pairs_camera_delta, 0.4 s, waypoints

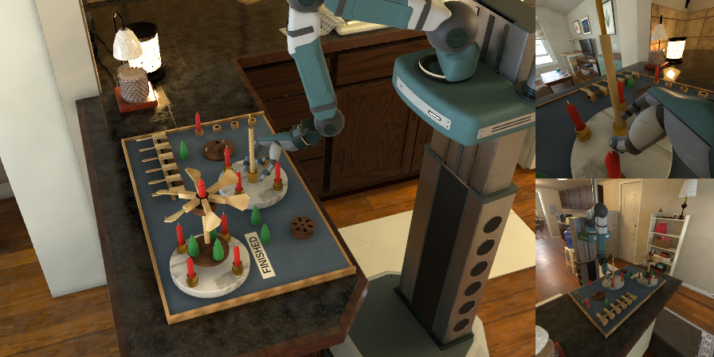R -35 -18 1620, -49 87 7, -71 -45 54, 22, tips 15 21 124, 15 73 126, 6 44 72. Base. Camera 2008, -1 -76 -65

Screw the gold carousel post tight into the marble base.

position x=-1 y=+0 z=-1 rotation rx=+7.5 ry=-1.3 rz=-7.6 grip=-1 thumb thumb_x=+0 thumb_y=+0 thumb_z=+0 middle middle_x=+0 middle_y=+0 middle_z=+1 | base forward=+0 left=+0 turn_left=+0.0
